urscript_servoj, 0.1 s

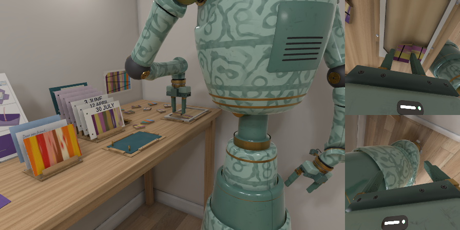R joints -27 7 2 35 137 -36 79, -11 -253 568, 38 31 -87, -15 -91 -39, 110. L joints 35 26 -61 95 74 -109 38, 385 129 844, 0 0 -100, -79 -62 0, 42. Torso joints 438. Base. Camera -632 523 1139, 91 -32 -28, -34 -94 -2
servoj([-0.4693, 0.1251, 0.0370, 0.6184, 2.3853, -0.6287, 1.3865]) # right
rq_move(0) # right
servoj([0.6033, 0.4472, -1.0606, 1.6504, 1.2993, -1.9050, 0.6639]) # left
rq_move(157) # left
set_torso([0.438])
set_base([0.000, 0.000, 0.0000])

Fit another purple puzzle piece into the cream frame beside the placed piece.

servoj([0.5935, 0.4338, -1.0608, 1.6201, 1.2720, -1.8779, 0.6674]) # left
rq_move(171) # left
set_base([0.000, 0.000, -0.0001])
